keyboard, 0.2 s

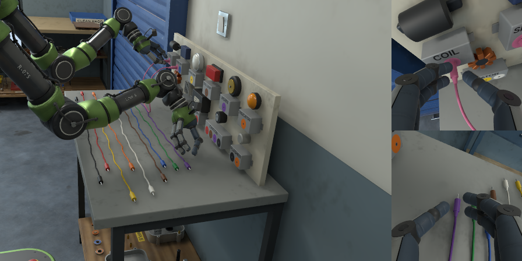R 31 531 1090, 21 57 -80, -78 -40 -49, 19, tips 0 -19 146, 12 17 147, -12 18 147. L -105 405 1691, 74 57 36, 14 40 -91, 15, tips 0 17 145, 12 -14 146, -12 -17 147. Base. Camera 580, 4 39 92, 100 -9 0

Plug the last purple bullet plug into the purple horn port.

L> z5
